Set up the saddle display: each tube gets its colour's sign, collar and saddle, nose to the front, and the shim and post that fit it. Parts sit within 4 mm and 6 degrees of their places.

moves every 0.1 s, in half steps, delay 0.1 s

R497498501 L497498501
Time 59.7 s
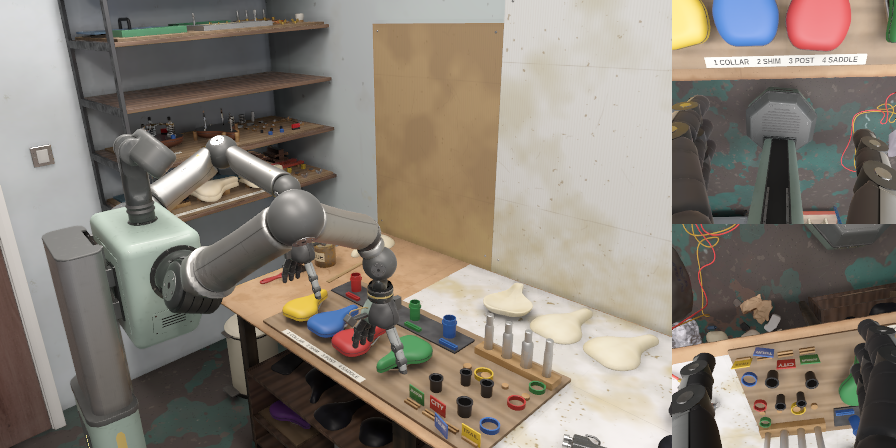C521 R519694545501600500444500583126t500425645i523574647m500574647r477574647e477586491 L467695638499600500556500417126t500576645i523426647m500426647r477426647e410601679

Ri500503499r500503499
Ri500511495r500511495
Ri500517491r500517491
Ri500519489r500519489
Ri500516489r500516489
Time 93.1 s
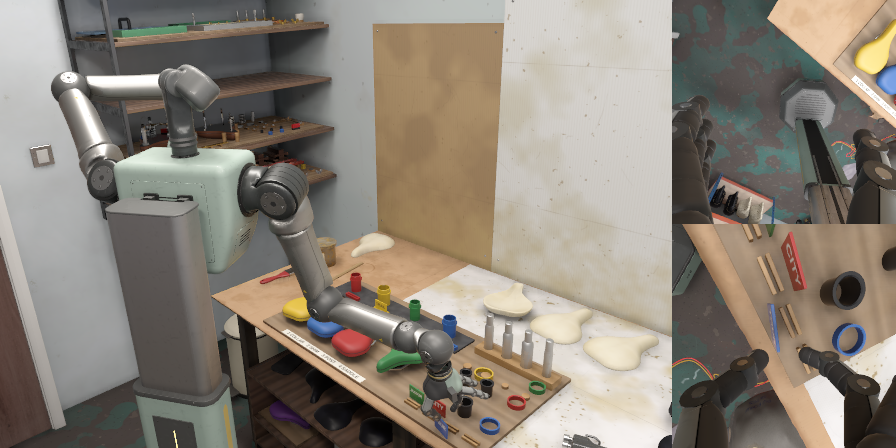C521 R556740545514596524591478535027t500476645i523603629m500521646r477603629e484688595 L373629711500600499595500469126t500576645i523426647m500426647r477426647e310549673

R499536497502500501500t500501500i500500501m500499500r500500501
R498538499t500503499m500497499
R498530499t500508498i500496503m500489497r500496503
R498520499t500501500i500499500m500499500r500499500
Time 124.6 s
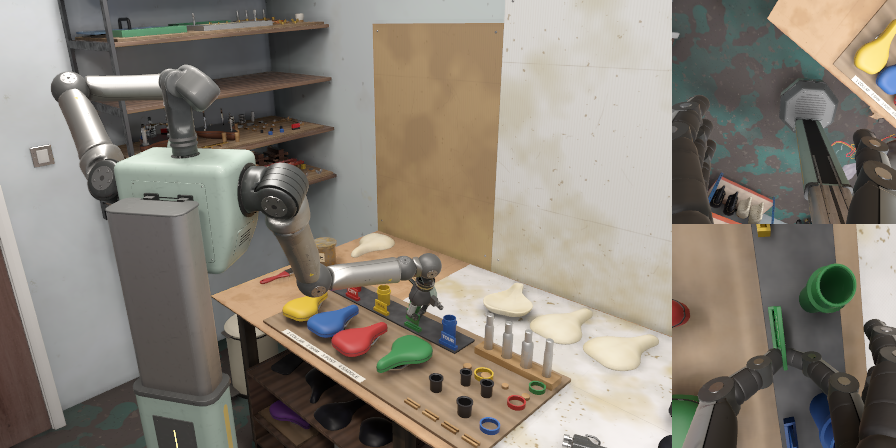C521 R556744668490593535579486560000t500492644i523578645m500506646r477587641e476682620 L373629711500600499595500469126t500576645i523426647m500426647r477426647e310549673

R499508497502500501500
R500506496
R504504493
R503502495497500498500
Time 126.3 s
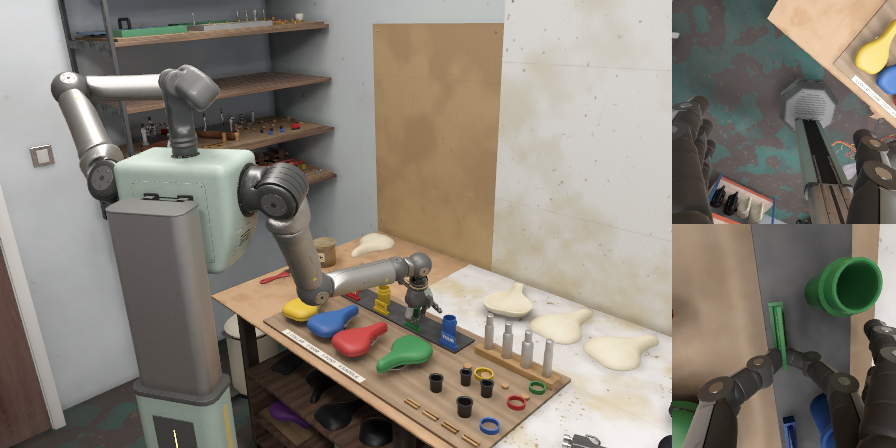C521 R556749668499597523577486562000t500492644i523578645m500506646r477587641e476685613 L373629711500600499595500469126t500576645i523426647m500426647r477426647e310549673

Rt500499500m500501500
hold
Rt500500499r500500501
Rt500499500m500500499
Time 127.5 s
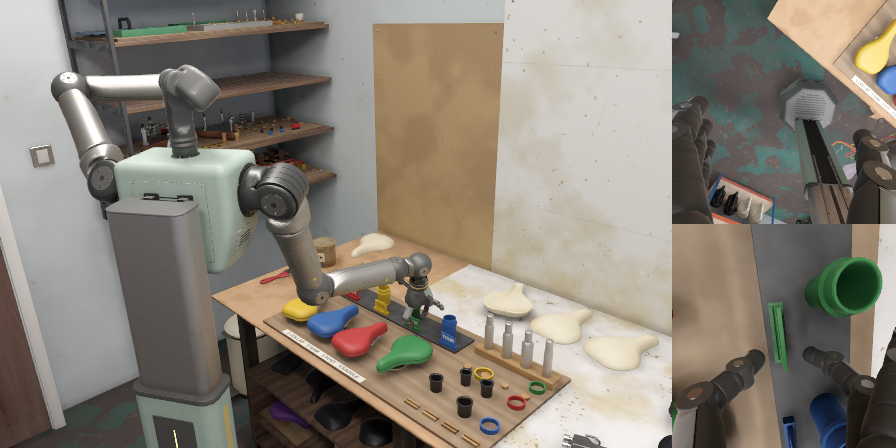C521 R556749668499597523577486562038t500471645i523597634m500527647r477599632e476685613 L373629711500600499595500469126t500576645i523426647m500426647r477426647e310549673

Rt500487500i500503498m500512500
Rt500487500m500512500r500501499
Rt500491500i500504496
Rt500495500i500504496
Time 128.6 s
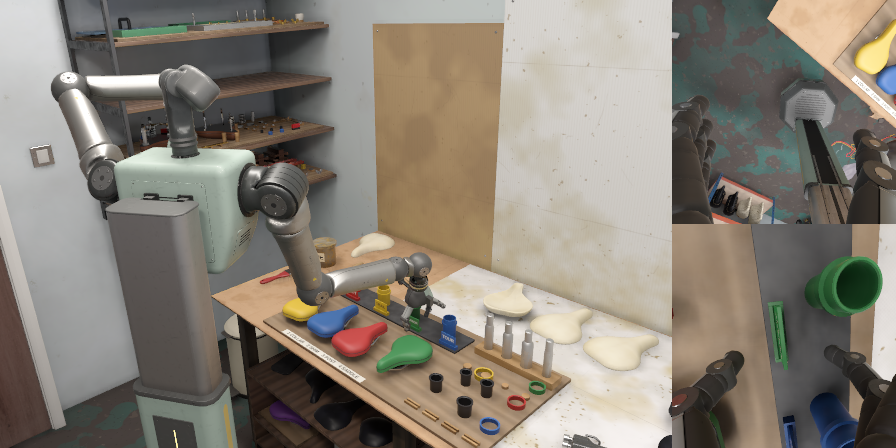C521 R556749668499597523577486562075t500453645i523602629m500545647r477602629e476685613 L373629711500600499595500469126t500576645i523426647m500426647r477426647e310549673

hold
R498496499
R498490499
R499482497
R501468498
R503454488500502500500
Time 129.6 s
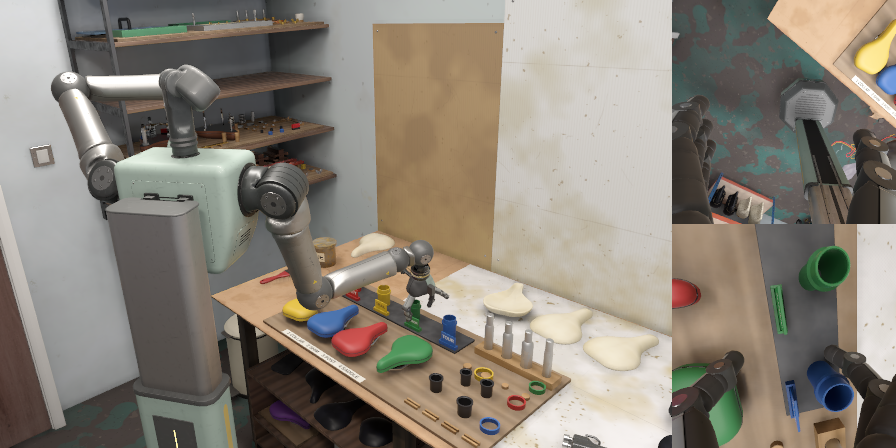C521 R558735661501598522580486558075t500453645i523602629m500545647r477602629e477687608 L373629712500600499595500469126t500576645i523426647m500426647r477426647e310549673

R526490397496512502500
R527496400495510501500
R527498400496510500500
R527500395496512500500
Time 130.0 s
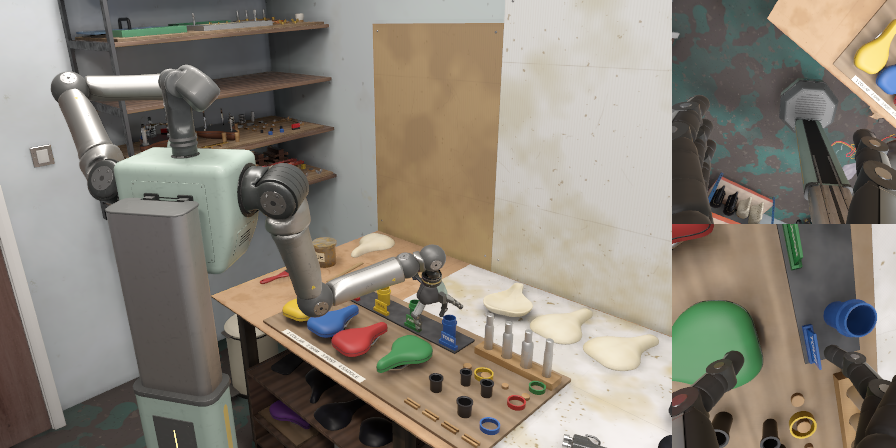C521 R563732639501598519585489552075t500453645i523602629m500545647r477602629e477688601 L373628711500600500595500469126t500576645i523426647m500426647r477426647e310549673

R525500394496512502500
R524498396496510502500
R527500395495510501500
R526500397495510501500
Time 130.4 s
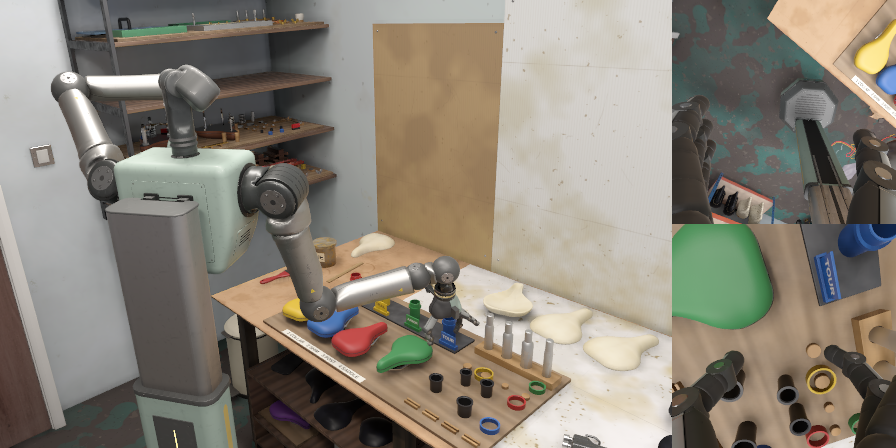C521 R569732616502599517589491545075t500453645i523602629m500545647r477602629e480689596 L373628711500600499595500469126t500576645i523426647m500426647r477426647e310549673

R525498399497512501500
R524498396497512501500
R524498396495510501500
R526500397495510501500
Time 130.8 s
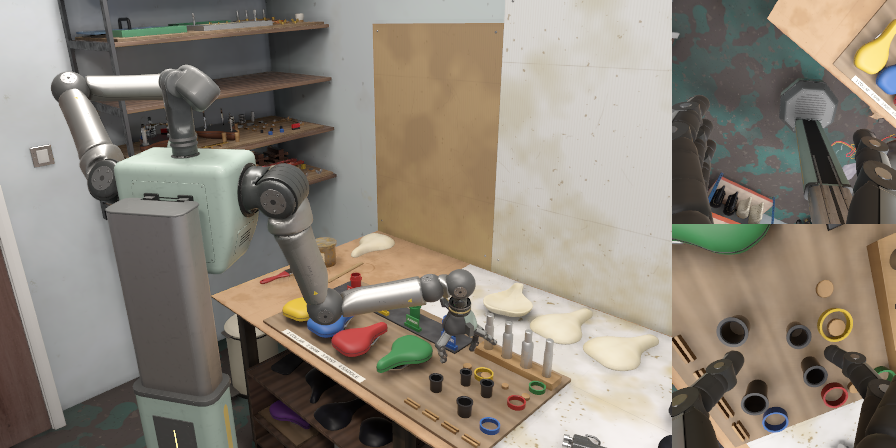C521 R575732593502599514593493537075t500453645i523602629m500545647r477602629e485688591 L373628711500600499595500469126t500576645i523426647m500426647r477426647e310549673

R526502397496512502500
R526506397496512502500
R526512397496510500500
R521522406496510500500
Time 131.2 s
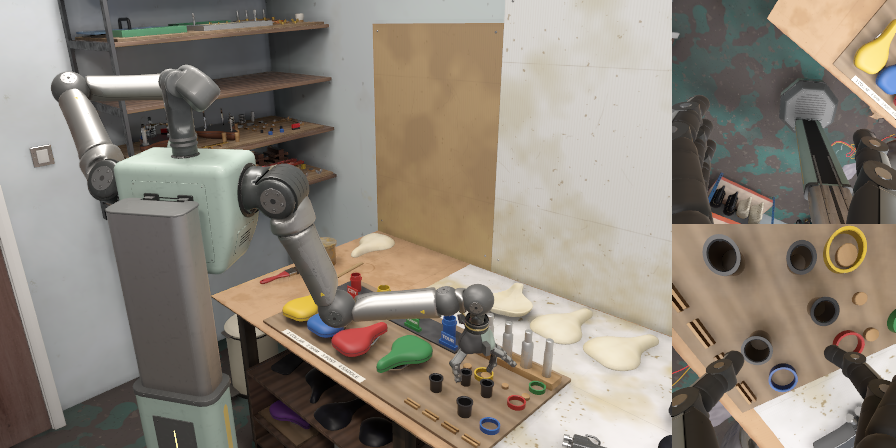C521 R581733571501599511596495529075t500453645i523602629m500545647r477602629e493686584 L373628711500600499595500469126t500576645i523426647m500426647r477426647e310549673

R516534421496512502500
R512540444496512502500
R508540467495512501500
R501530487496508500500
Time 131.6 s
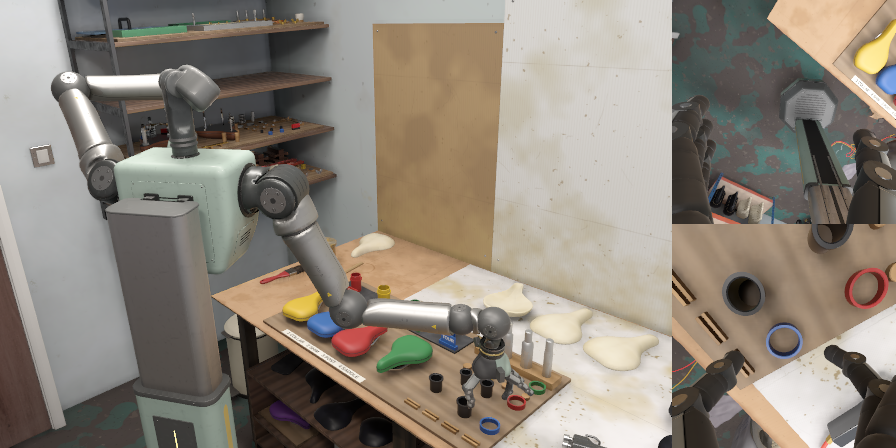C521 R585740553501600509598498521075t500453645i523602629m500545647r477602629e500683578 L373628711500600500595500469126t500576645i523426647m500426647r477426647e310549673

R499512495498504499500
hold
hold
hold
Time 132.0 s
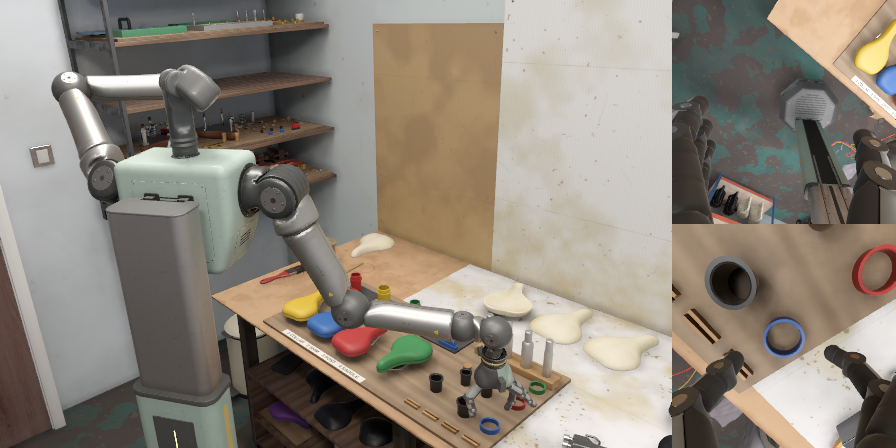C521 R586744552501600507599498517075t500453645i523602629m500545647r477602629e500682577 L373629711500600499595500469126t500576645i523426647m500426647r477426647e310549673

hold
hold
R497498501
hold
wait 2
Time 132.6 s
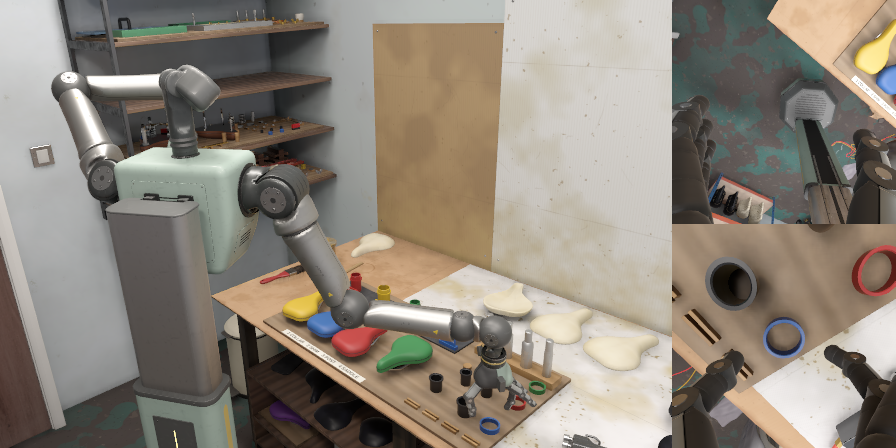C521 R586744552501600507599498517075t500453645i523602629m500545647r477602629e500683577 L373628711500600500595500469126t500576645i523426647m500426647r477426647e310549673

R500514500t500503500m500497500
R500530500501498503500t500505500m500495500
R498538499
R499540497t500504500m500496500
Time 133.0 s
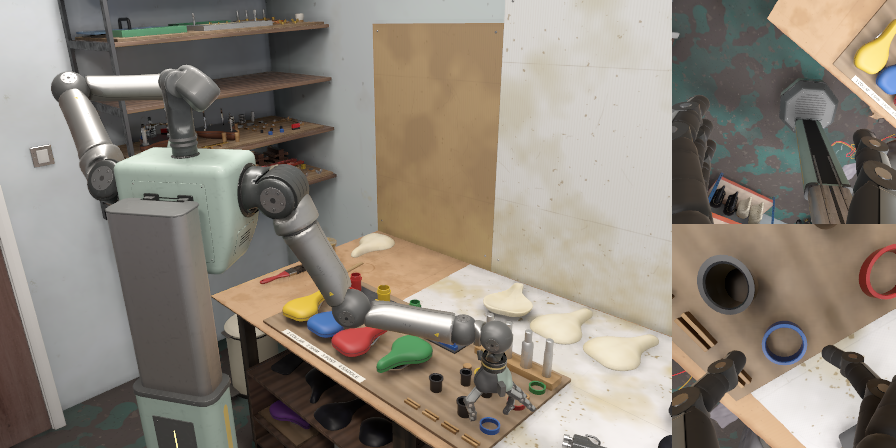C521 R586749552499600507598499518069t500455645i523602629m500542647r477602629e501682577 L373628711500600499595500469126t500576645i523426647m500426647r477426647e310549673

R498532499t500503500i500499501m500494500r500499501
R498518499t500501500i500501500m500499500r500501500
R498506499t500502500i500500501m500497500r500500501
R498500499t500501500m500501500
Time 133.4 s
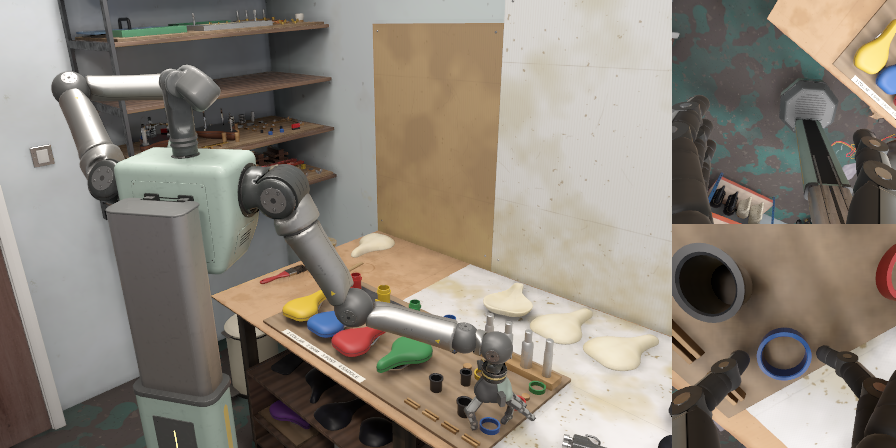C521 R586755552499600508598500518062t500458645i523603629m500538647r477603629e502681577 L374628711500600500595500469126t500576645i523426647m500426647r477426647e310549673

R498498499r500499500
Ri500501499
Rt500502500i500501499m500498500r500501499
Rt500505500m500495500
hold
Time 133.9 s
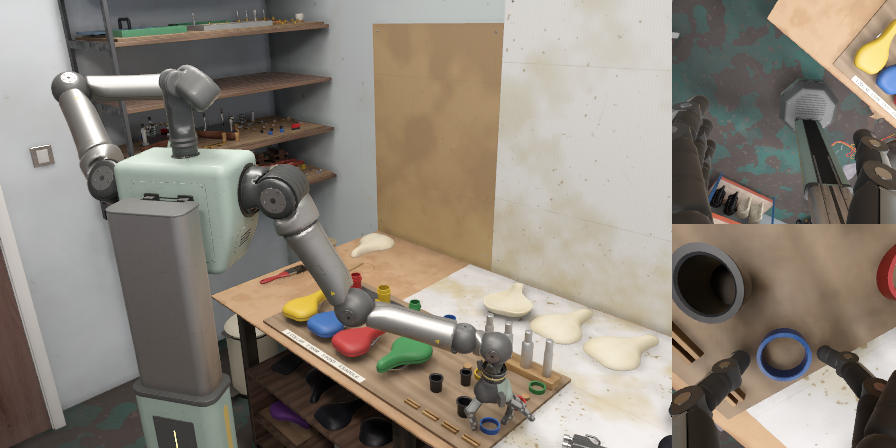C521 R586755552499600508598499518062t500459645i523602629m500538647r477602629e502681577 L373628711500600500595500469126t500576645i523426647m500426647r477426647e310549673

Rt500505500m500495500
Rt500505500m500495500
Rt500505500m500495500
Rt500505500m500495500
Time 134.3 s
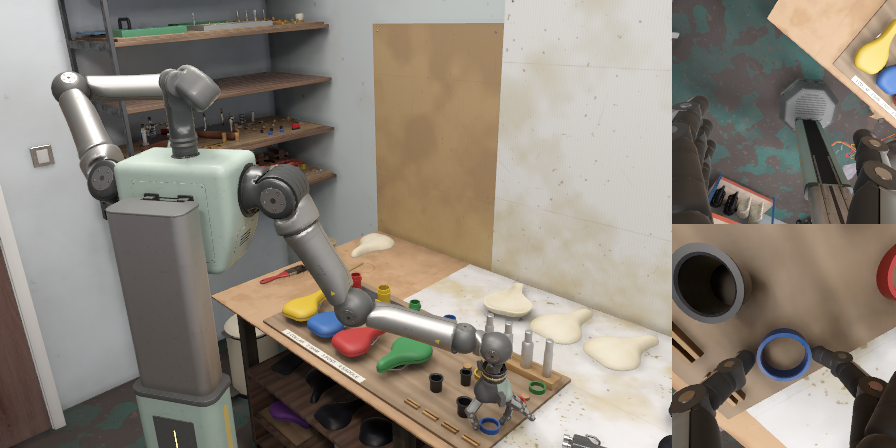C521 R586755552499600508598499518051t500464645i523603629m500533647r477603629e502681577 L373628711500600500595500469126t500576645i523426647m500426647r477426647e310549673

Rt500501500m500498500
Rt500506499i500498502m500491498r500498502
Rt500511497i500494505m500483495r500495504
Rt500514497m500479494r500494505
Rt500513497i500494505r500494505
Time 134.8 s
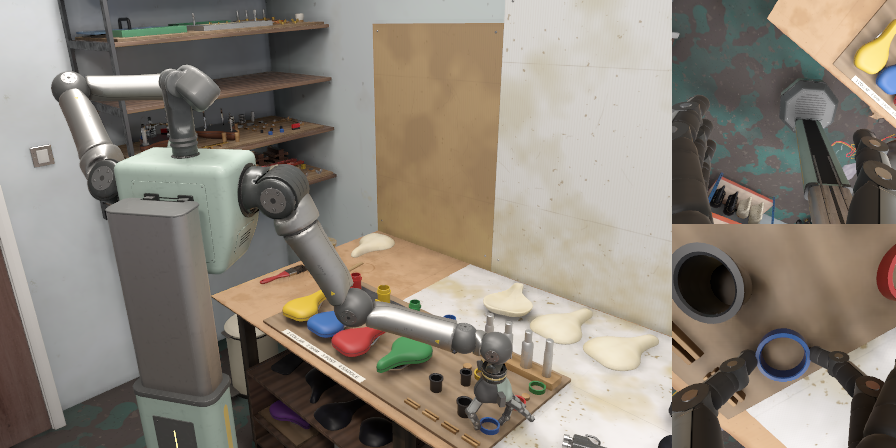C521 R586755552499600508598499518045t500467645i523599632m500530646r477600631e502681577 L373628711500600500595500469126t500576645i523426647m500426647r477426647e310549673

Rt500514496i500494505m500479494r500494505
Ri500494505r500493505
Rt500514497i500493505r500493504
R498494499r500493504
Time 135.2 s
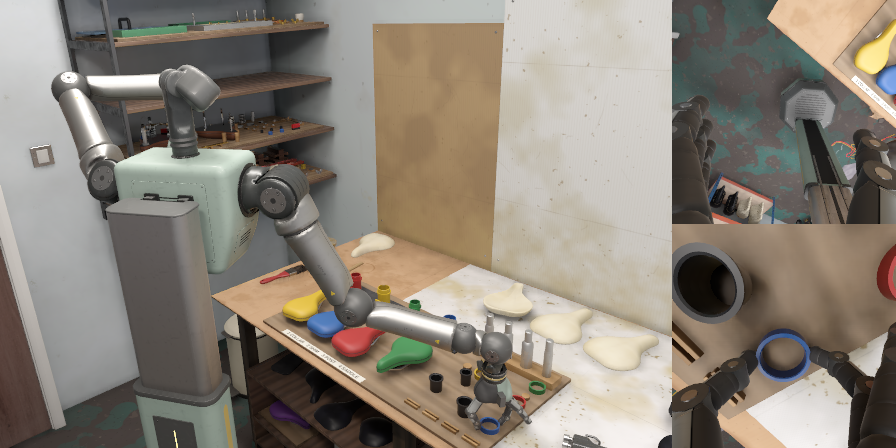C521 R586755552499600508598499518044t500468645i523593637m500530646r477592637e502681577 L373628711500600500595500469126t500576645i523426647m500426647r477426647e310549673

R497474501r500493504
R495450504i500498501r500493504
R493428519i500497501r500493504
R488418540i500497502r500494503
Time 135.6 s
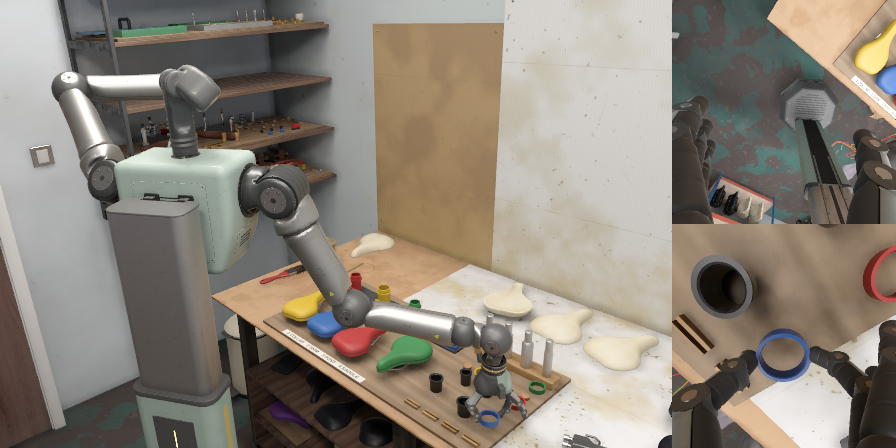C521 R585748553500600507598499518044t500467645i523588641m500530646r477584642e501682577 L374628711500600500595500469126t500576645i523426647m500426647r477426647e310549673

R481428563i500496502r500495502
R476448584i500496502
R474466599502500501500
R473482600i500497501
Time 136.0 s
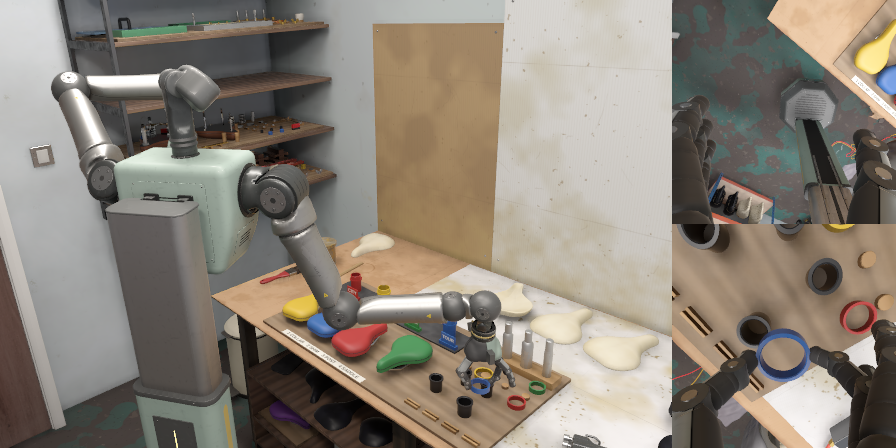C521 R582735566500600507598499518044t500467645i523583643m500530646r477578645e495685580 L373628711500600500595500469126t500576645i523426647m500426647r477426647e310549673

R472490602e474508517
R473494600i500497501e477506515
R474496603e481506517
R473494605
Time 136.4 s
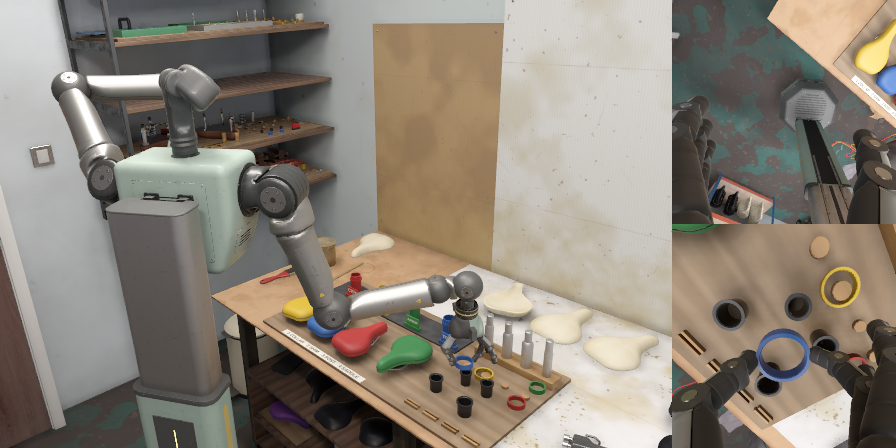C521 R576733591499600507598499518044t500467645i523579644m500530646r477577645e489687584 L373628711500600500595500469126t500576645i523426647m500426647r477426647e310549673

R474492603503500499500
R477494602
R481494603
R485494605
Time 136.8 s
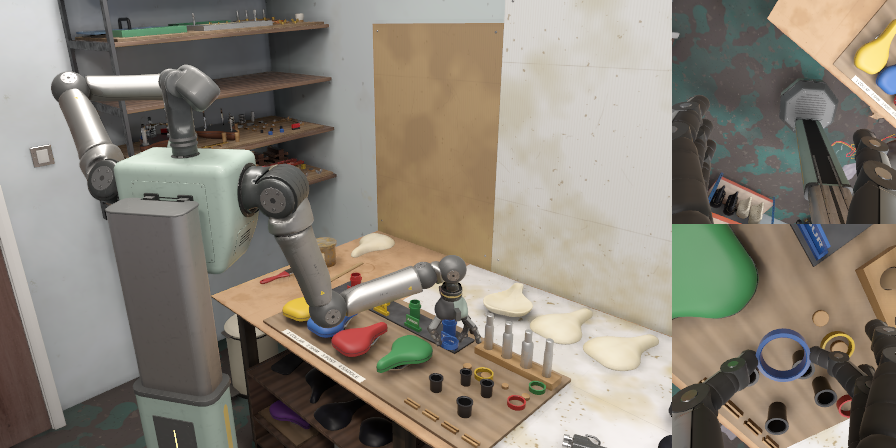C521 R571731615500600507598499518044t500467645i523579645m500530646r477577645e486688588 L373629711500600499595500469126t500576645i523426647m500426647r477426647e310549673

R494494605
R504494604502502501500
R517496601
R531498597503500499500
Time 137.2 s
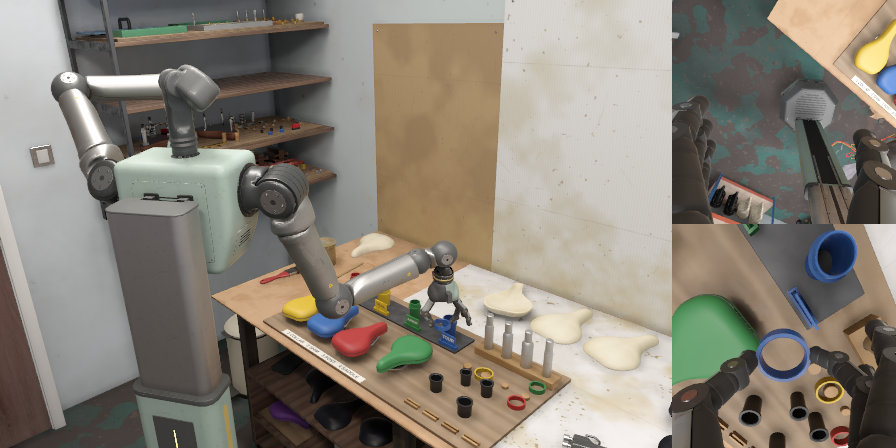C521 R571731638499600507599499517044t500467645i523579645m500530646r477577645e490686595 L373628711500600500595500469126t500576645i523426647m500426647r477426647e310549673

R538500585
R539504572
R531512551
R518518529
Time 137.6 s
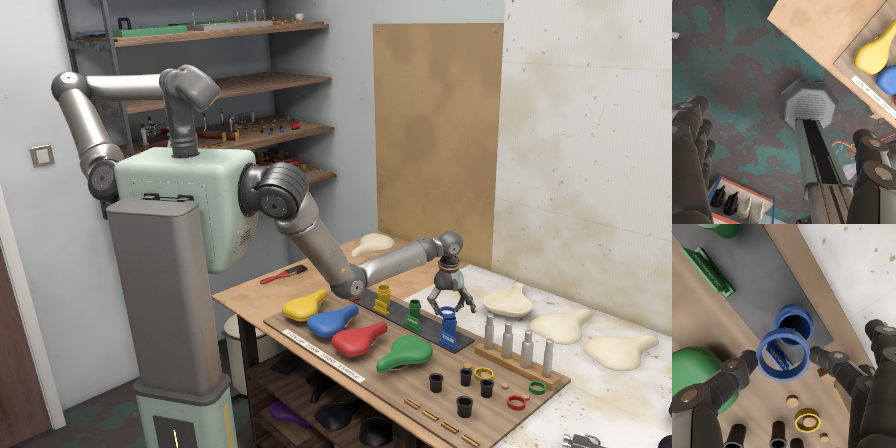C521 R579732656499600508599499517044t500467645i523579645m500530646r477577645e500679609 L373629712500600499595500469126t500576645i523426647m500426647r477426647e310549673

R506512513
hold
hold
hold
